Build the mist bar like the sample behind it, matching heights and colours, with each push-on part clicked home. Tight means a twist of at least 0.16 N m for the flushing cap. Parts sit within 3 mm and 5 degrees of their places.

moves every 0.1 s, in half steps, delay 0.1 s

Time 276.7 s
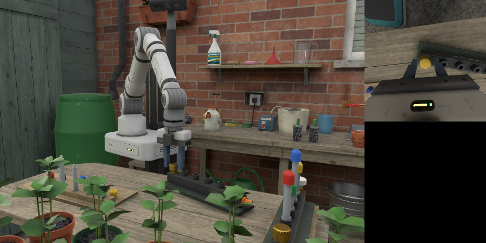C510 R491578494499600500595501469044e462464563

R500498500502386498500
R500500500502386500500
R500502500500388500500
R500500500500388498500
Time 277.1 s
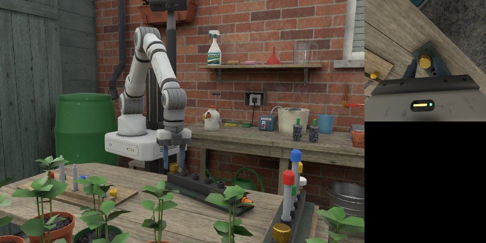C510 R491578494499600500589500546044e462464563

R500498500500386498500
R500498500502386500500
R500500500500386500500
R500500500500388500500
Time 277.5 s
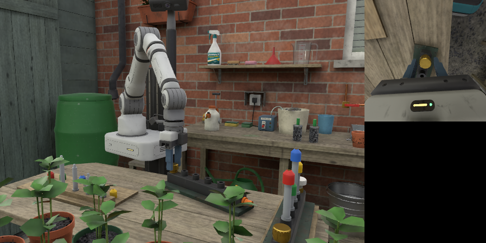C510 R491578494499600500530500595044e462464563

R500500500500388498500
R500498500502386498500
R500500500502386500500
R500500500500386500500
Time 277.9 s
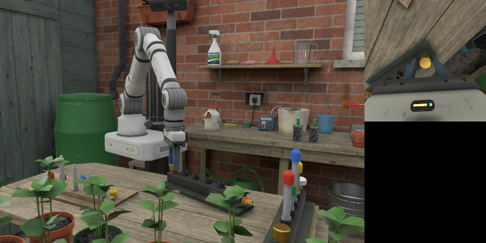C510 R491578494500600500453500588044e462464563

R500500502500388498500
R500500500502388498500
R498500500502388500500
R500500500500386500500
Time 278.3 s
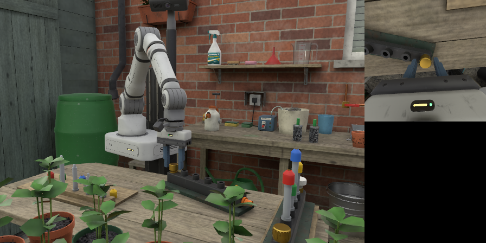C510 R491578494500600501404500529044e462464562

R500498502500412498500
R500498500500454498500
hold
hold
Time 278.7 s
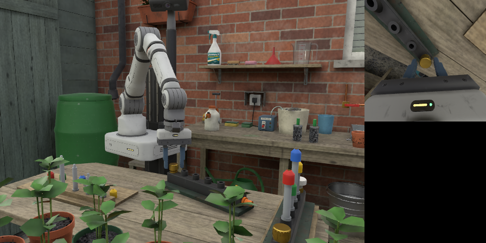C510 R491578494500600500402500479044e462464563

hold
R500502500
R500502498500502500480
hold
R500500500
